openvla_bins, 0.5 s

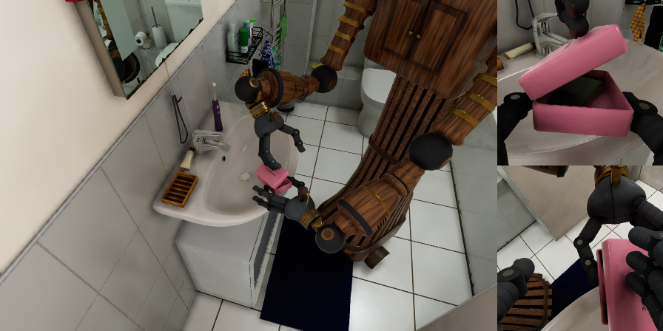R 117 -28 895, 52 85 6, -82 51 -27, 82, tips 0 -51 145, 23 49 147, 0 49 147, -23 50 147. L 90 60 933, -54 -57 62, 84 -36 40, 60, tips 0 41 145, 23 -78 145, 0 -36 146, -23 -78 145. Camera 818, -3 -66 -75

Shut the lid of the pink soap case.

142 132 143 128 128 128 169 128 128 128 128 128 128 128 128 128 128 128 128 128 128 128 128 128 128 91 128 128 128 128 128 128 128 128 128 128 128 128
